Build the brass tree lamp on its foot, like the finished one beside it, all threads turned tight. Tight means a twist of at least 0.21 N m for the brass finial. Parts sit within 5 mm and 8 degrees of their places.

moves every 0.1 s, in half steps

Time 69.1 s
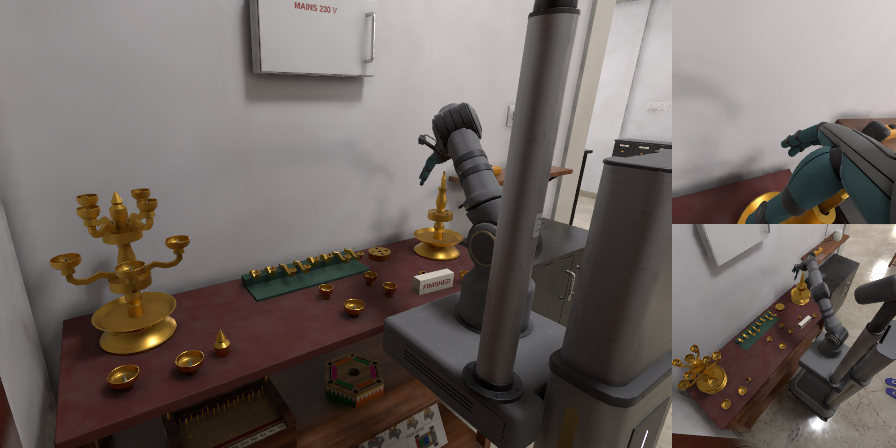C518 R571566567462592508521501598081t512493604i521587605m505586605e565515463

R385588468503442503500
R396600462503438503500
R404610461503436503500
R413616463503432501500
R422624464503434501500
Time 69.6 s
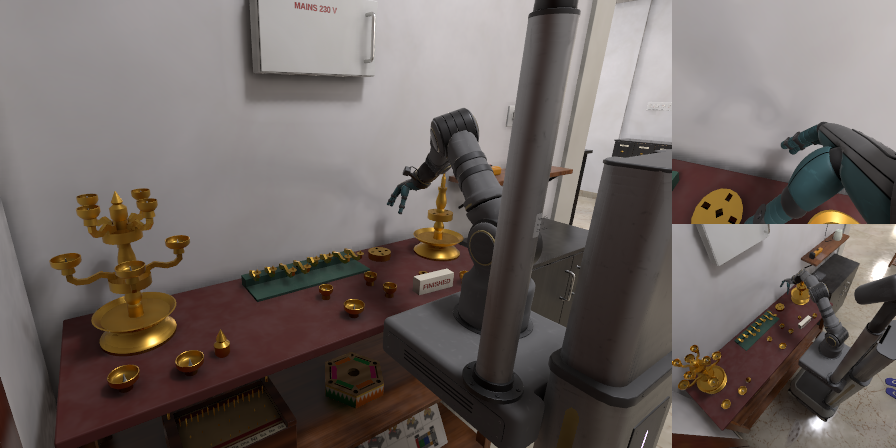C518 R549588559461592491475499597081t512491604i520585606m505589605e565517466

R432630469501436504500
R447632474501446504500
R460626482501456504500e500578555
R477602489501470502500e497566541
R489574493
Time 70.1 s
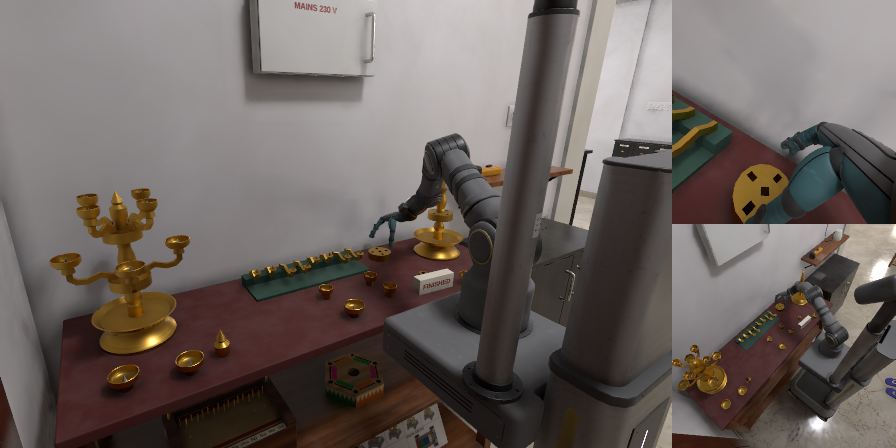C518 R540614554465591479444497583081t512491604i520585606m505589605e566531477

R497540497
R500518500
hold
hold
hold
R500514500502500499500
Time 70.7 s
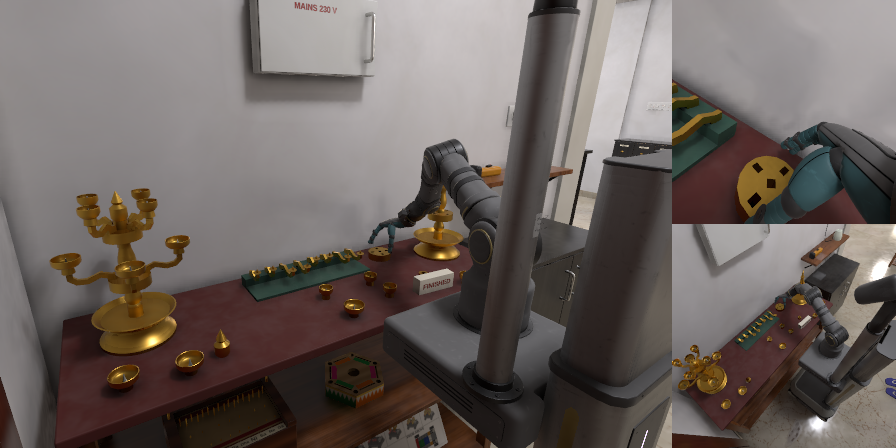C518 R539618554465591479443497582081t512491604i520585606m505589605e566535479

R500528500
R502536499
R501532502
R500522500
hold
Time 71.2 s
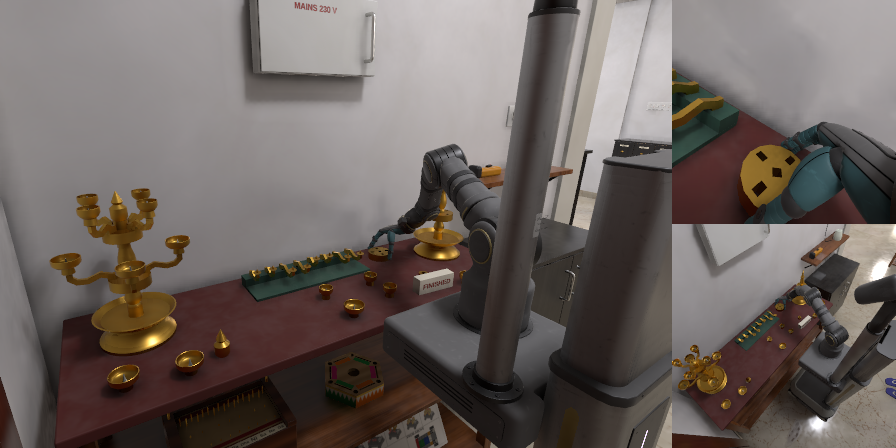C518 R539624554465591479443497582081t512491604i520585606m505589605e566538480

hold
hold
Rt500506501i500500499m500497500
Rt500508501i500495500m500491500
Ri500498500m500488500
Rt500503500i500504499m500495500
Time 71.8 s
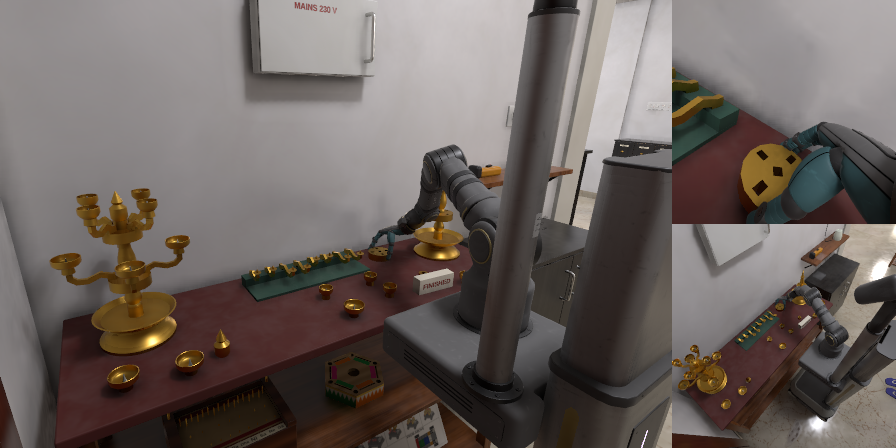C518 R539624554465591480443496582073t512496604i520582606m505581605e566538480

R502500499t501500500m500495500
Rt501517502i499496501m500494500
Rt501534499i499486503m500485499
Rt502546494i499478503m500478497
Ri499481502
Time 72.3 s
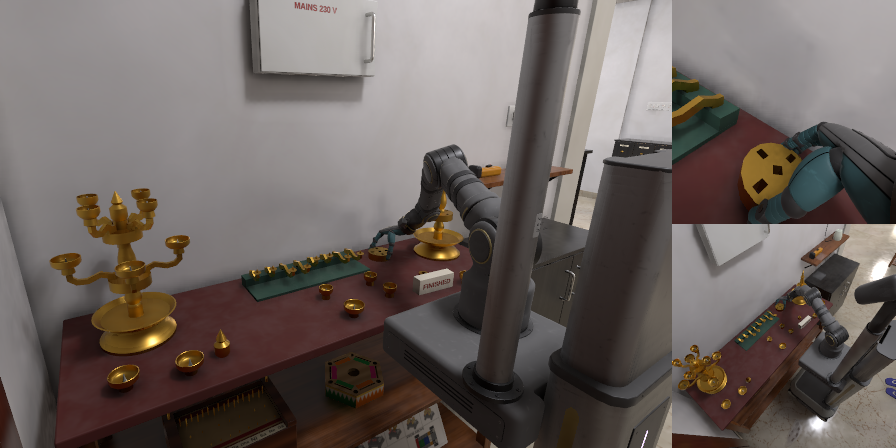C518 R540624554465591480443497582068t513500605i520582607m505580605e566538480

Rt502544493i499481502m500477497
R498498501
R498490501
R498480501t502544492
R501472502
R501468502
hold
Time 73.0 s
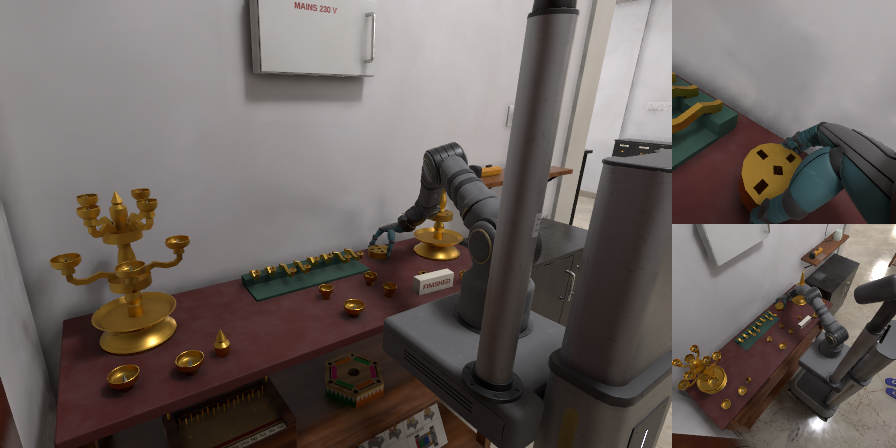C518 R540621554465591480443497582068t511500605i520582607m505580605e566536480

R502482499
R502488499
hold
hold
Rt505543492m500476496
R502482499
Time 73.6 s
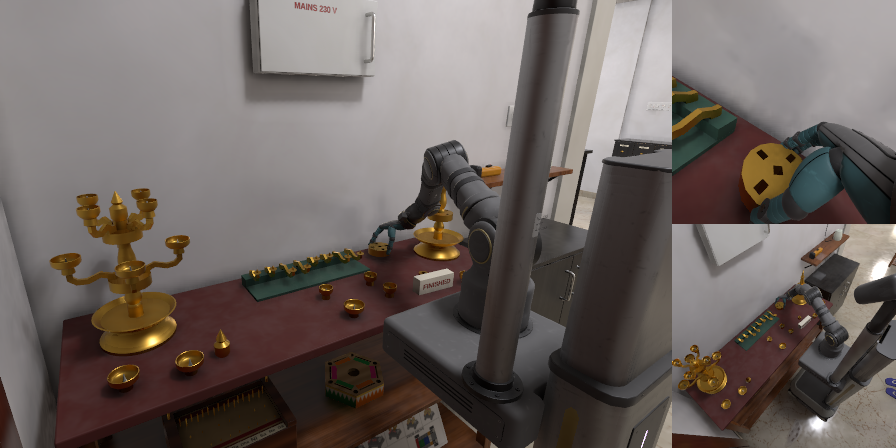C518 R540620554465591479443497582068t511500605i520582607m505580605e566535479

R504458501
R510424505500504500500
R522390509500510500500
R538368517500518500500
R551360520501524502500e506444462
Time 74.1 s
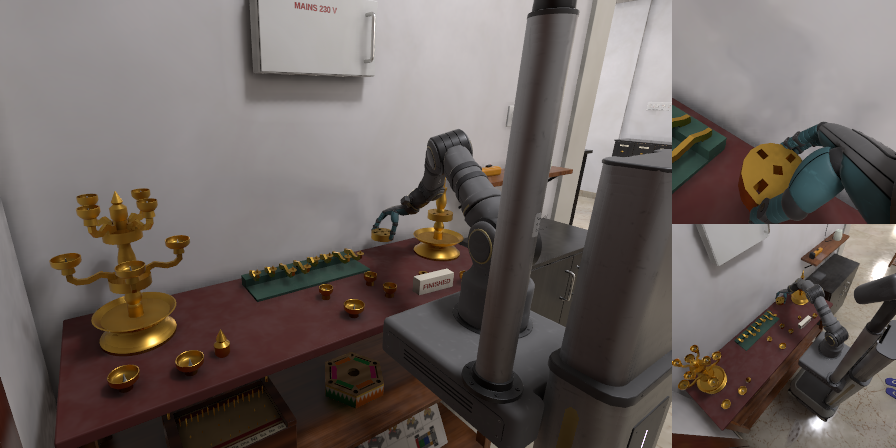C518 R542604556464592481447497585068t512500605i520582607m505580605e567527475

R562362525501530502500e509452465
R569364527500532500500
R575366527498534501500
R579368526498532501500
R580370523501530502500
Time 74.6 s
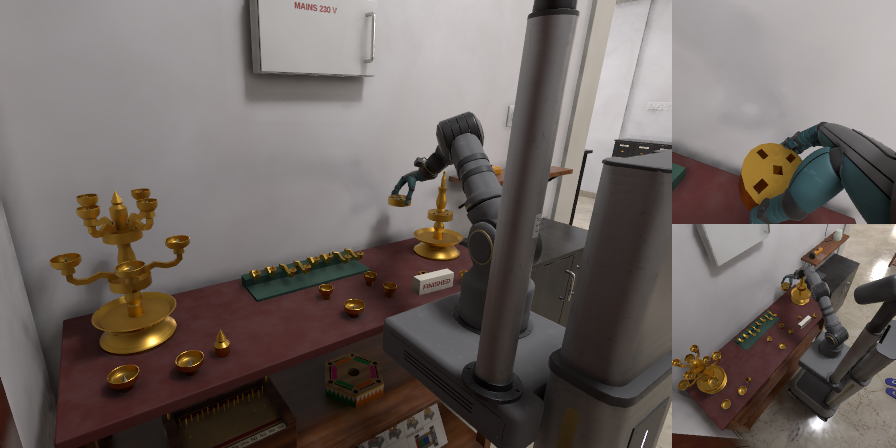C518 R557576562460591489468497595068t512500605i520582607m505580605e570519468

R581370519501528502500
R587374514500526500500
R594380510500524500500t505543493i497481502
R604400506500522500500
R613430503500520500500
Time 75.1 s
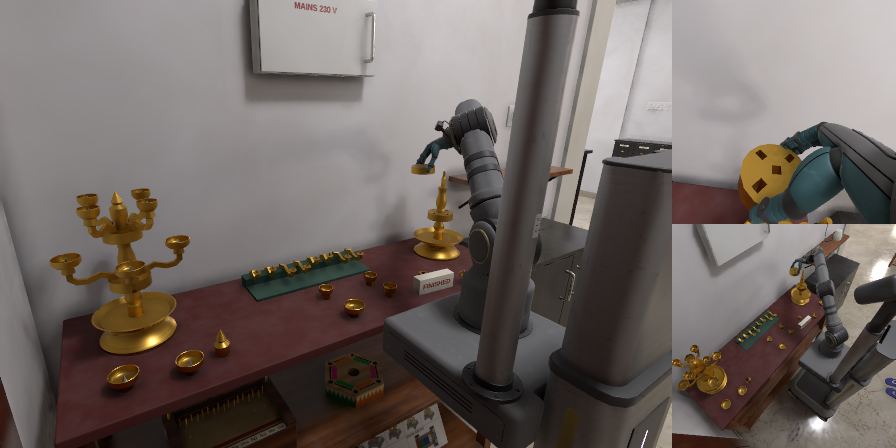C518 R575551565459591497486497599068t513501605i520582607m504580605e576516467

R604466502500514500500
R579496502
R547510501
hold
R506502500
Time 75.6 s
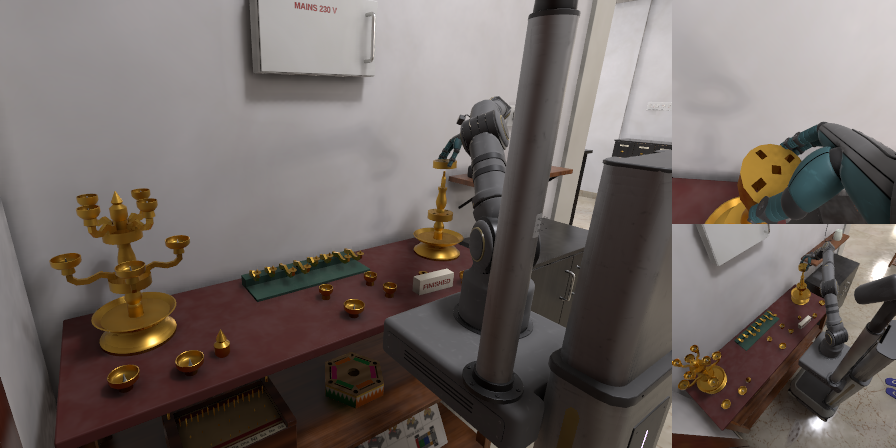C518 R591549566459591499492497600068t513501605i520582606m504580605e583519469

hold
Rt502542493
hold
R499496498501500502500
R501506497502498506500
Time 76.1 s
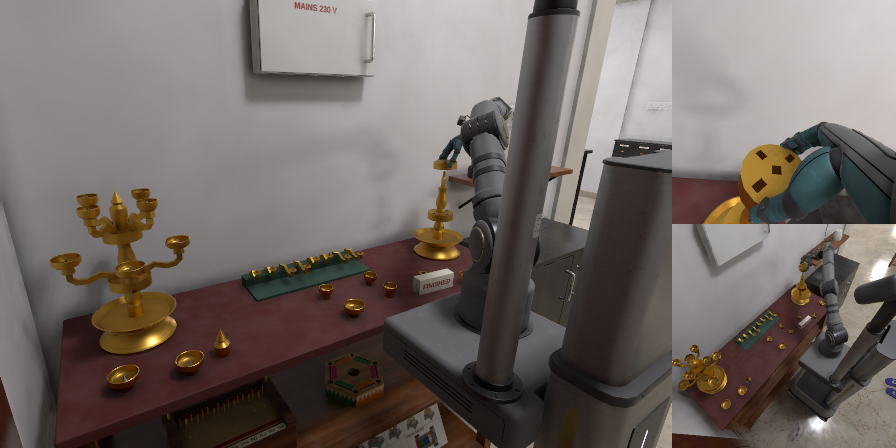C518 R591549566458591500492497600067t513501605i520582607m504580605e583519469

R501518497506496511500
R501530497
R501534497e492502503
R501536497e491504505
R500536500e493504505
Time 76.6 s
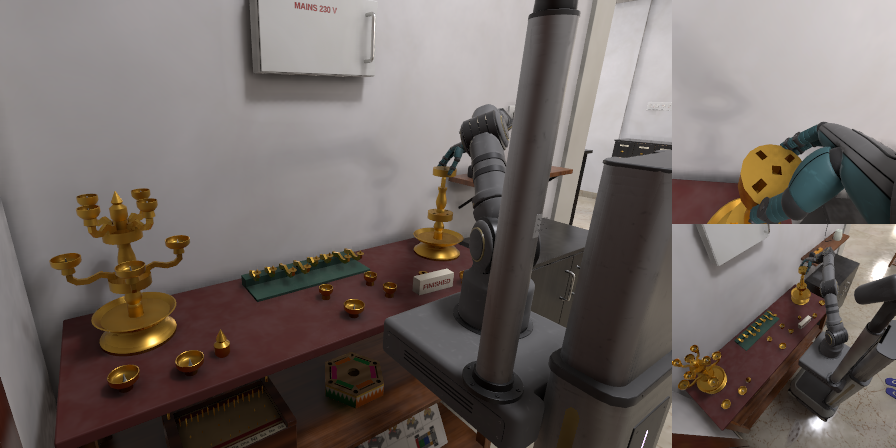C518 R591556566454589501491494599067t512501605i520582607m504580605e582519469

R500536500
R500536500
R499534498
R499528498
R501516497
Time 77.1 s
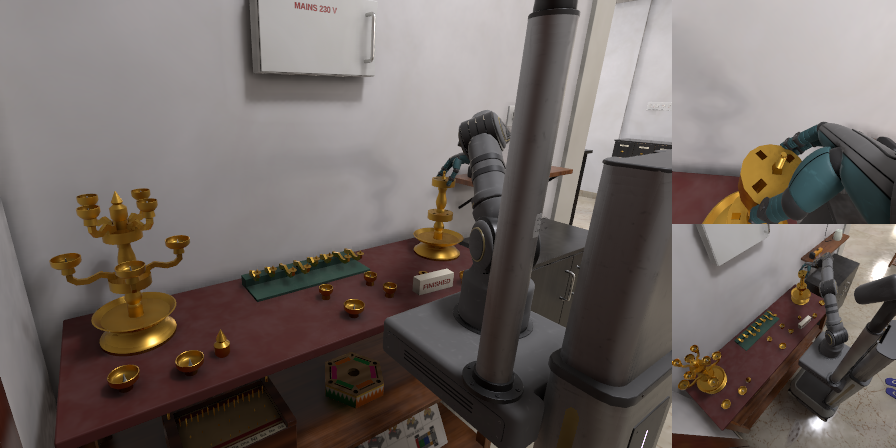C518 R591564566454589501491494599067t512501605i520582607m504580605e582519470

R499506498
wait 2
R499500498t501532497i498486502m501482498
Rt500511501i499495501m501494500
Rt500499500i500501500m500501500
Rt500499500i500501500m500501500
Rt500499500m500501500
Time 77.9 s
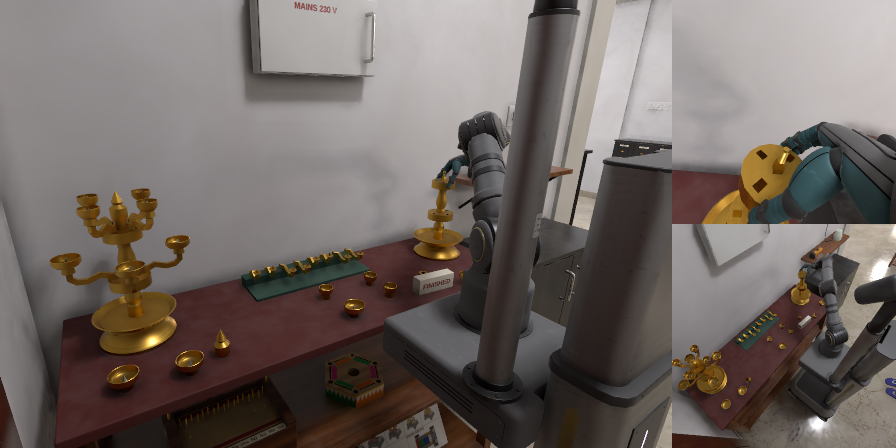C518 R591566566454589501491494599072t512499605i520584606m503582605e582519470

R500500500t500498500m500502500
Rt500494499i499500500m500505500
Rt500494499i500502499m501507500
Rt500494499i500504499m502505500
Ri500505499m502502500
Ri500506498
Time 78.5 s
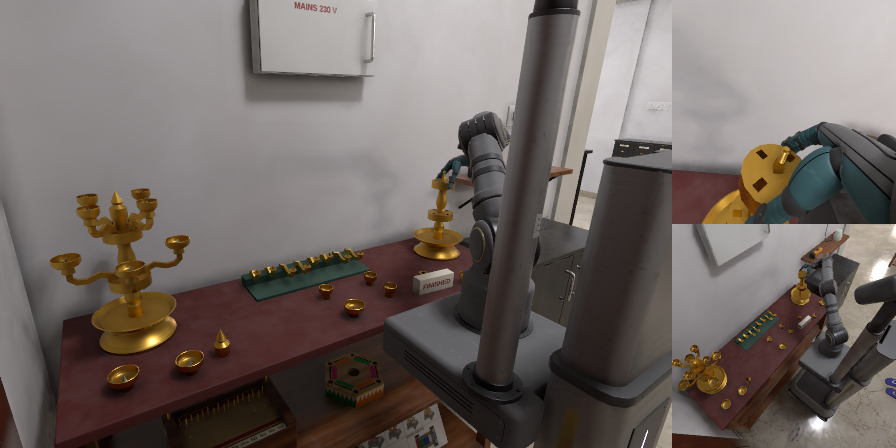C518 R591566566454589501491494599081t512491604i520587605m505589605e582519470

Ri500503499
R500496500
R497486497t501500500
R495472493i500499501
R493466492i500498501
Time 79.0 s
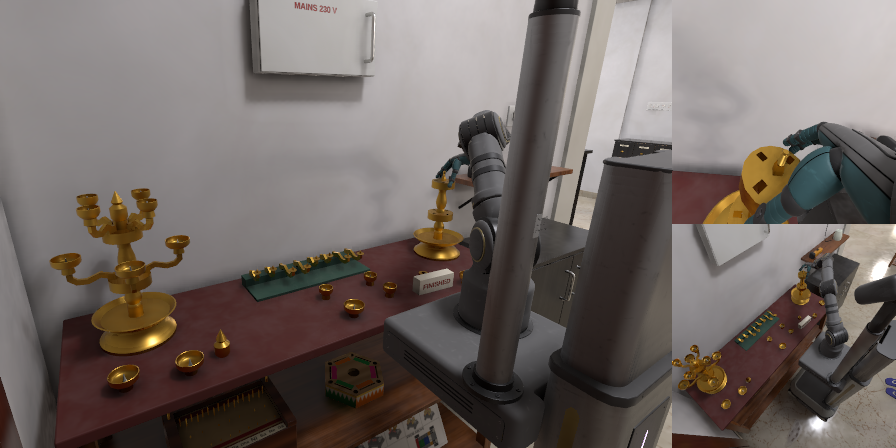C518 R591564565454589501491494599081t513491604i520590604m505589605e582519469

R495468491
R496478495
hold
hold
hold
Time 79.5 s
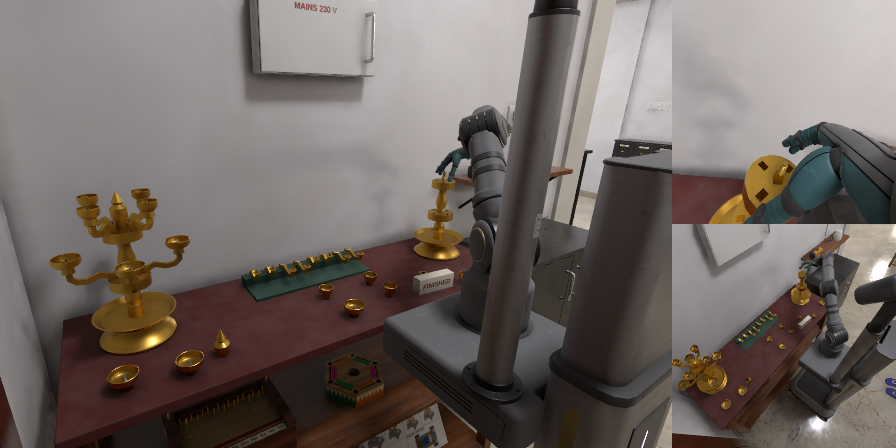C518 R590559564454589501491494599081t513491604i520588605m505589605e581517468

R483486500499496498500t500506501i500498501m500498500
R462478494500488494500t500511501i500492501m500492500
R432486469502476487500t500514501i500488501m500488500
R413506439502466480500t500512500i500489500m500488500
R412532412503458478500t500510500i500491500m500488500
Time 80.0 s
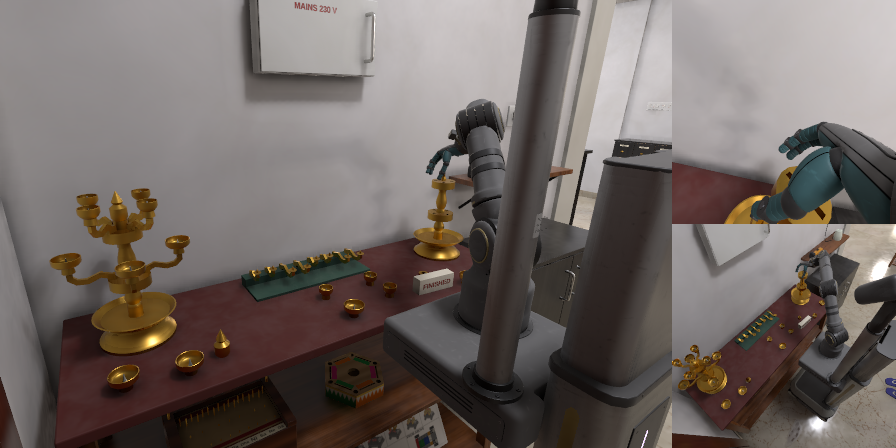C518 R579558558462592496476494597058t513505605i520575606m505577605e578514464

R422554398504454475500t500504500i500491500m500488500
R439574392506454475500t500505500i500496500m500495500
R452586394507454477500i500498500m500495500
R466598397509454476500i500497500e497474448
R479604402509454478500t500508499i500496499m500494499e500482462
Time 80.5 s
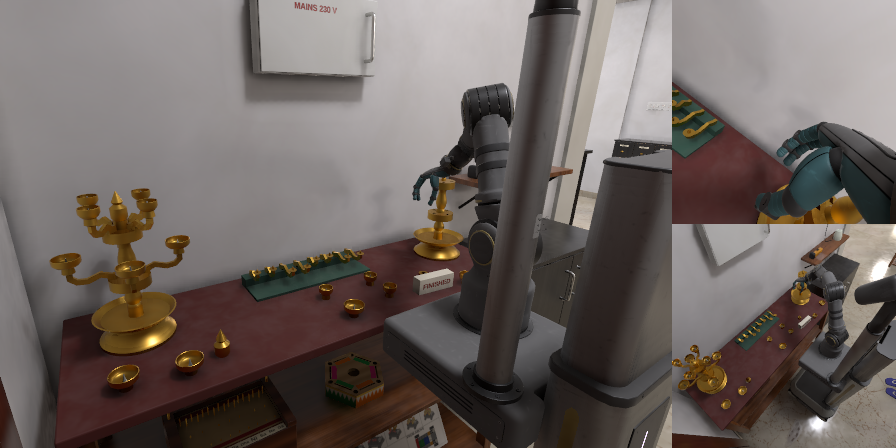C518 R568575536481598492445496583044t513511605i520569606m505567605e575505449

R485612408510456480500t500501500i500499500m500499500
R491618414510460480500t500506499i500497499m500497499
R493626426512462481500t500498500i501500500m500502500
R497628436511466483500i500499500
R498628452511470488500
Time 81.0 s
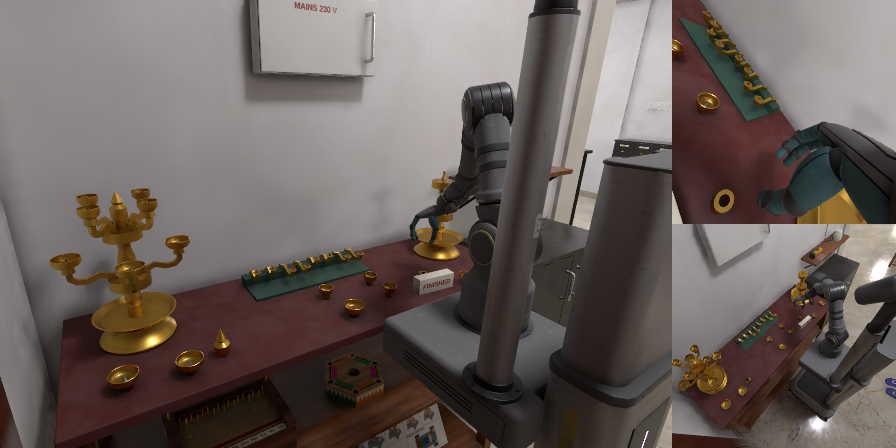C518 R567601519496600497424499565040t513514604i520566605m505566605e575504448

R500622464509478490500
R502598480506486494500
R501570491t500499500
R501538497
hold
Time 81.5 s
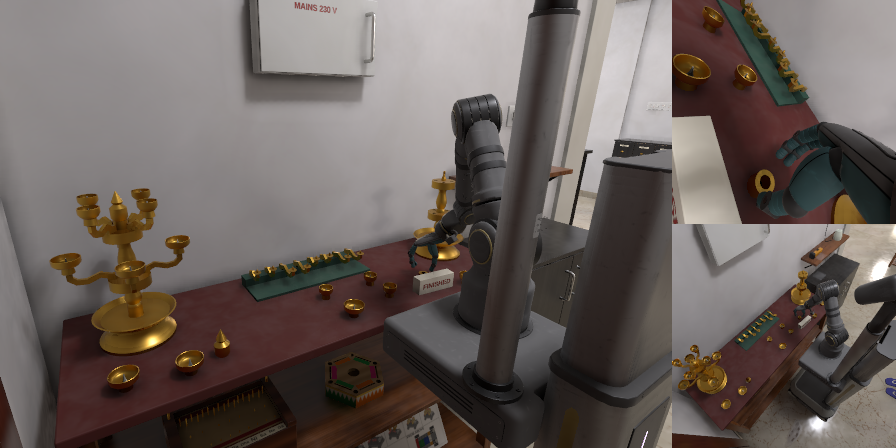C518 R567618516500600500419500558041t513512604i520566605m505567605e573510458

hold
hold
R502512499
R503526497500498500500t500502500i500498500m500498500
R504534499t500504500m500499500
R502530499t500508499i500496499m500497499
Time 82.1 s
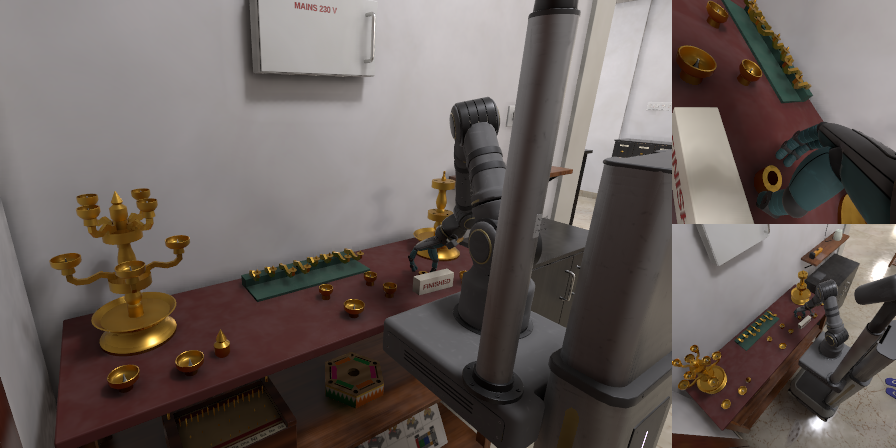C518 R567622515500600500418500557039t513513604i520565605m505566605e573511461

R500520500t500501500i500499500m500499500
Rt500505500i500497500m500497500
Rt500497501i500501501m500499501
Rt500501500i500498500
Rt500504500i500495500m500496500
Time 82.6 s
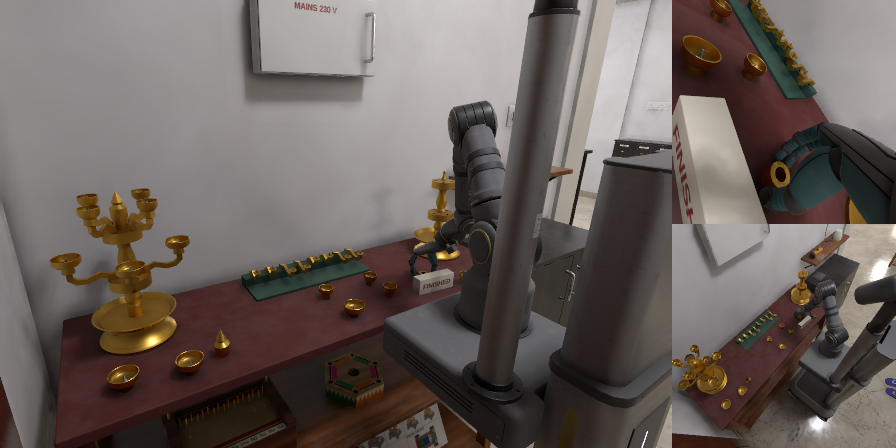C518 R567625515500600500418500557034t513517605i520563606m505563605e573513463

Rm500495500
Ri500494500m500495500
Rt500504500i500495500m500495500
Rt500504500i500494500m500495500
Rt500499500i500499500m500495500
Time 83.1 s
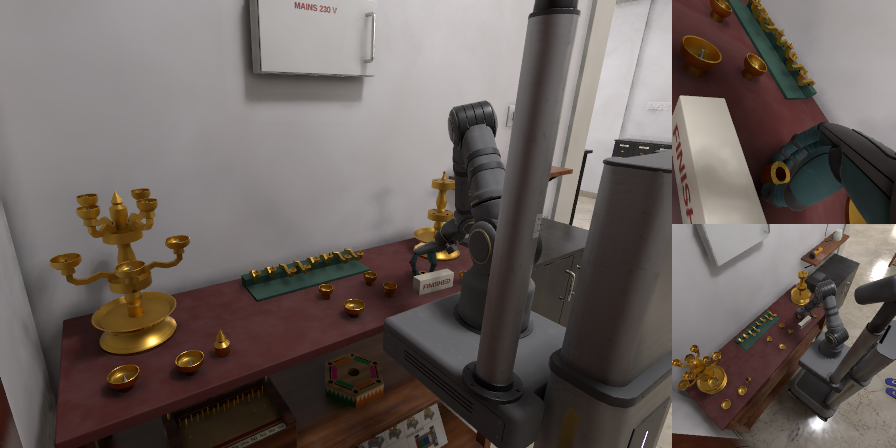C518 R567625515500600500418500557022t513521605i520556606m505557606e573513463

Rt500503499i500498499m500499499
Rt500509498i499496499m500498499
Rt501515496i499494498m500496498
R500498500i499494498m500495498
R500488500t501514496i499493498m500493498
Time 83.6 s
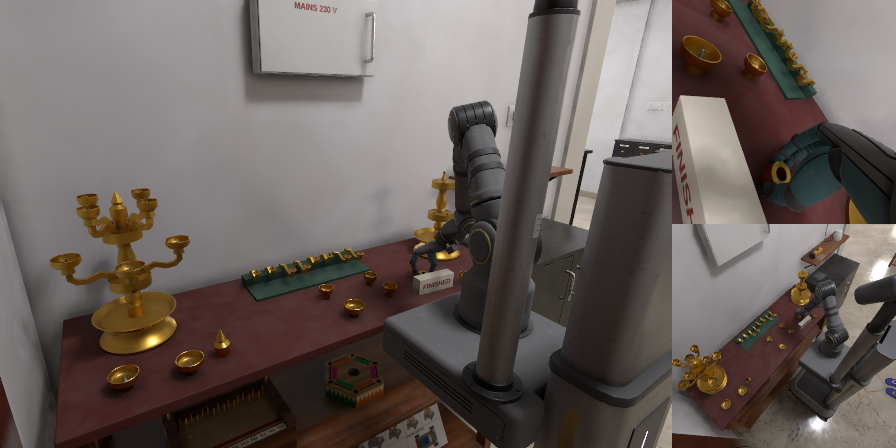C518 R567624515500600500418500557020t513523604i520555605m505557605e573513463

R500478500
R501472502
R500474500
R501482502
R500490500
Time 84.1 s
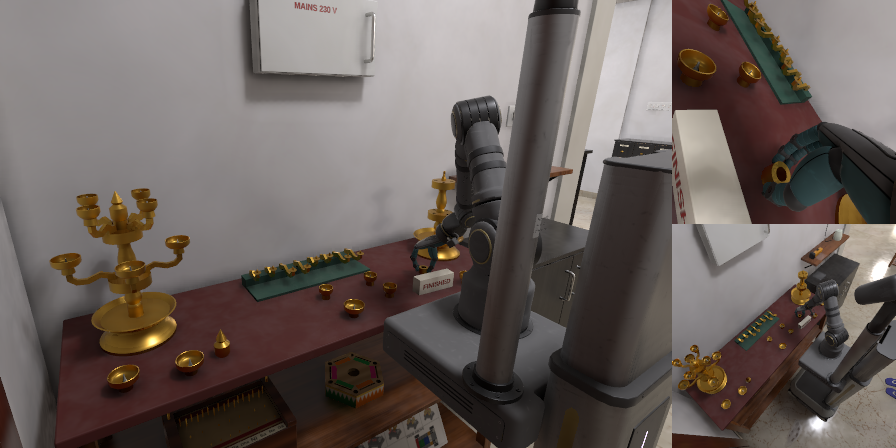C518 R568620515500600500418500557020t513523604i520555605m506556605e573510459

hold
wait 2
R501498502
R501488502e492492503
R501472502e492474503
R498456501e494458502
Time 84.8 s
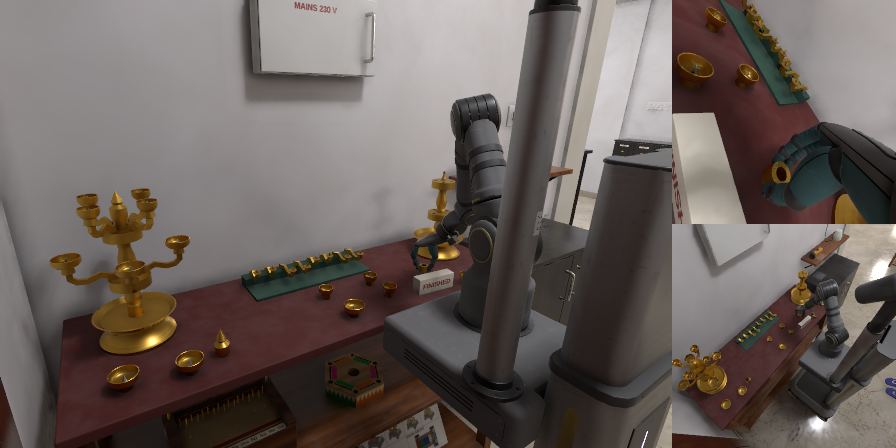C518 R568618515500600500418500557020t513523604i520555605m506556605e573509459

R498448501e498448501
R500448500e501448502
R500460500e501460502
hold
hold
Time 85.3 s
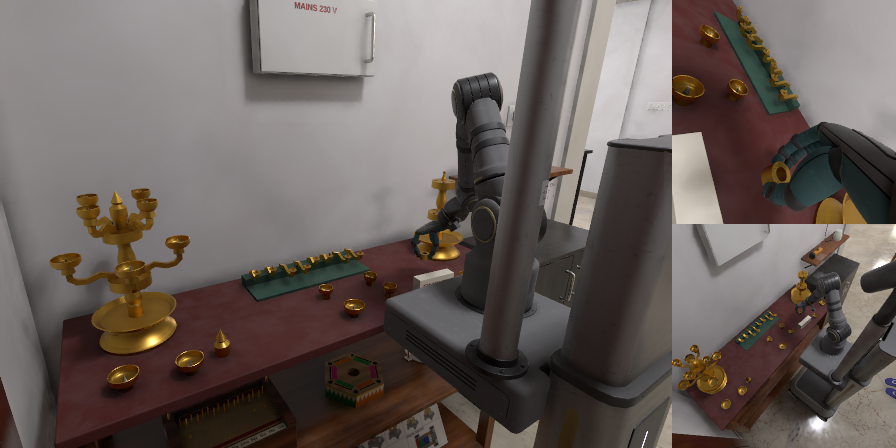C518 R567609515500600500418500557020t513523604i520555605m506556605e573499459

hold
R507480514500504500500
R512456530500508500500
R522422550500516500500
R528396562500526500500
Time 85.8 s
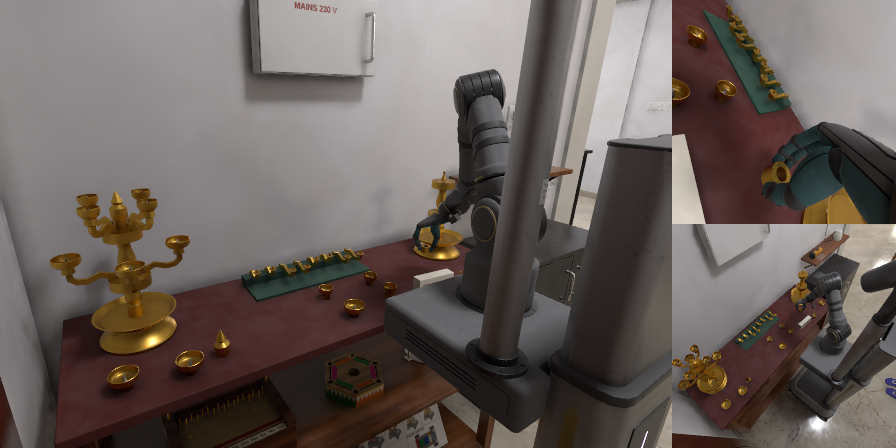C518 R569603519500600500421500561020t513523604i520555605m506556605e573498457

R531378570500534500500
R531372572502538499500
R532370574503542501500
R533372575503544501500
R536374580503544501500
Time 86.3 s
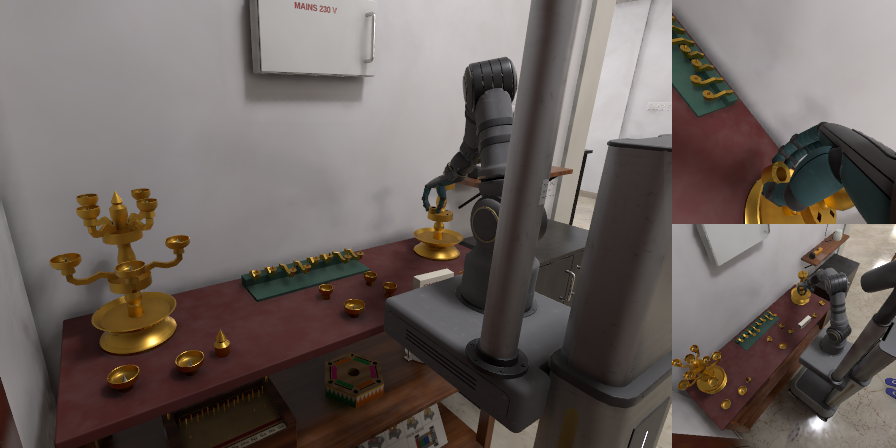C518 R576576534500600501440499580020t513523604i520555605m506556605e574493449

R538380586502544499500
R541388594502542499500
R543398599502540499500e479534554
R545416605502532499500e485548577
R543436606502524499500
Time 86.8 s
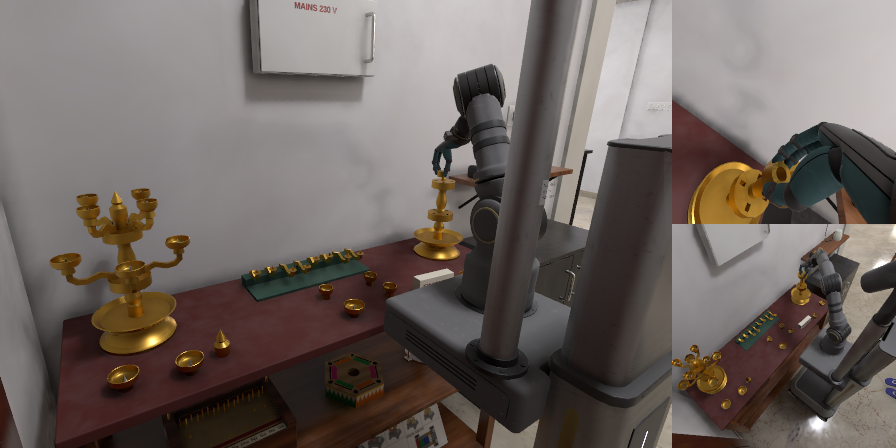C518 R585553554501600502466498594020t513523604i520555605m506556605e571498456

R534468586t502513497m499493497
R522496558
R512506530
hold
R501500504
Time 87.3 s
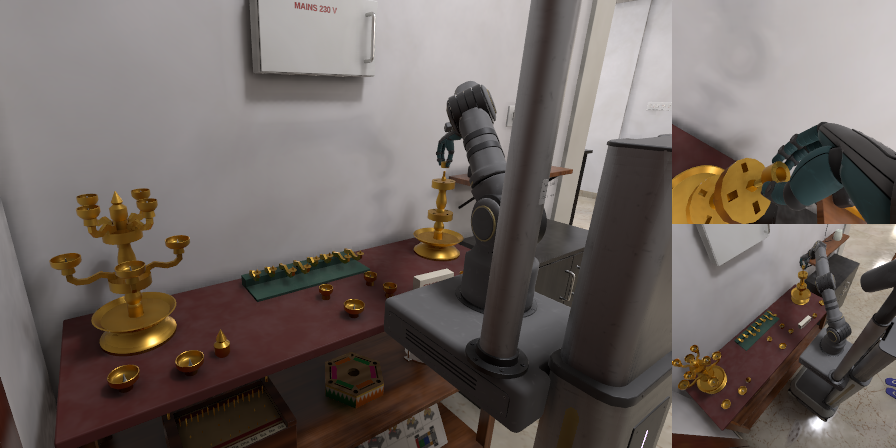C518 R590550566501600502471498596020t514523604i520555605m505556605e573506467

hold
hold
R498510501499498503500
R498520501495496504500
R500530500
R501532502
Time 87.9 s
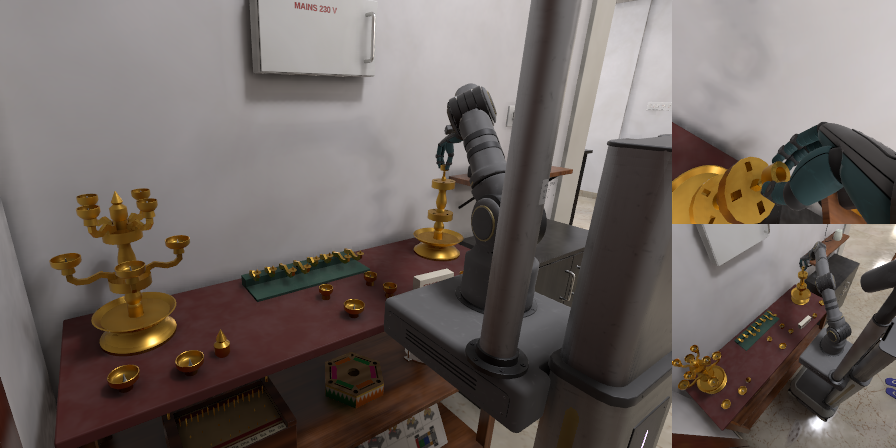C518 R590553566499600501470499595020t514523604i520555605m505556605e574507468

R500534500
R500536500t500513496
R500534500
R500528500
R500518500
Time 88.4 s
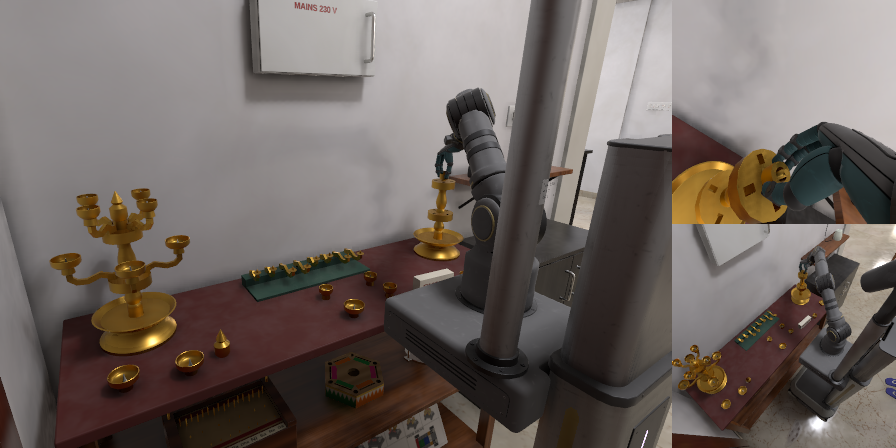C518 R590560566499600500469499595020t514523604i520555605m505556605e574507469

hold
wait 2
Rt500507498i500497499m500497499
Rt501500500i500500501m500499500
Rt500499500i500501500m500501500
Rt500499500i500502500m500502500
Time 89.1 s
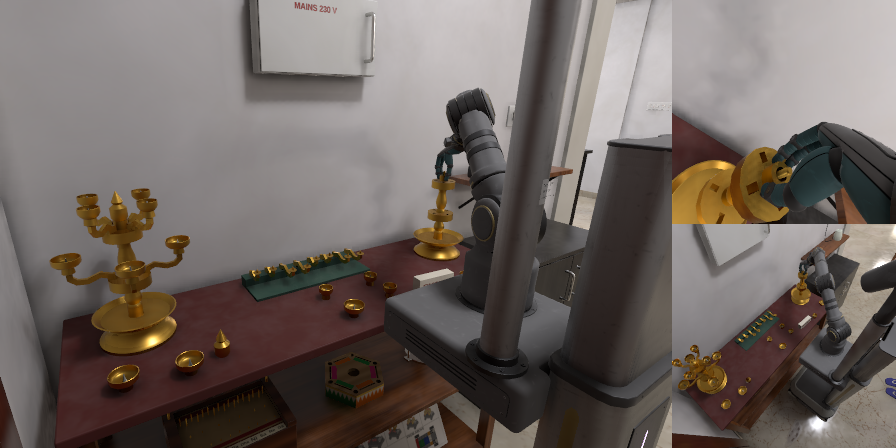C518 R590561566499600500470499595023t514521604i520556606m505557605e574507469

Rt500498500i500502499m500503500
Rt500497500i500503500m500503500
Rt499496500i500505500m500504500
hold
hold
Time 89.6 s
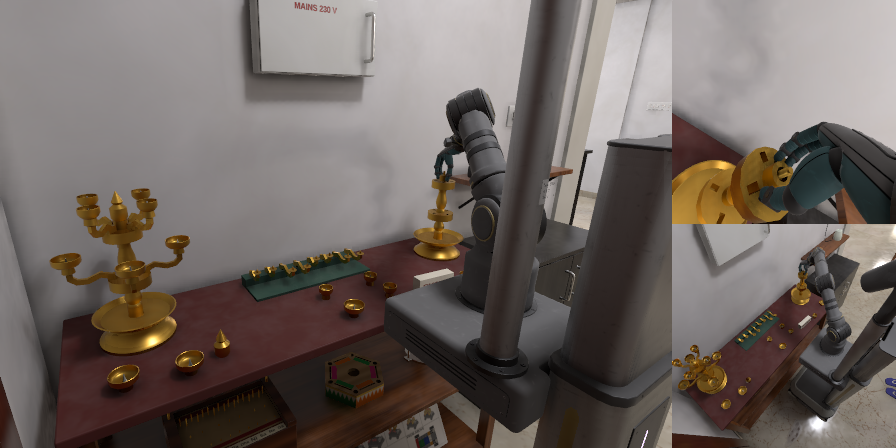C518 R590561566499600500470499595032t513517604i520561605m505562605e574508469

Rm501501500
R494496500t500497500i500503500m501503500
R482488498i500503500
R473484495m500502500
R470482493
R477484495
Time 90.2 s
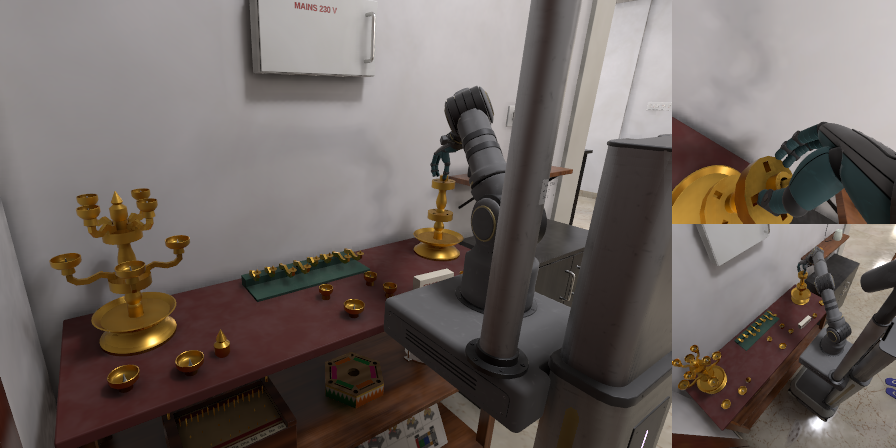C518 R586559565499600501470499595037t513514604i520564605m505564605e572506467

R487490498
hold
hold
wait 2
Re511494496
Re523490494
